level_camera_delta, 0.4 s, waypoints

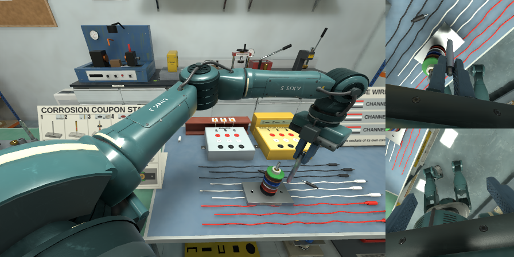R 292 52 55, 0 100 0, 72 0 -69, 110. L 312 318 325, -1 100 0, 49 1 -87, 13. Base. Head 44 34. Camera 501, 0 56 83, 100 0 0

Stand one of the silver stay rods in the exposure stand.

R500500500 L500541500500500500494
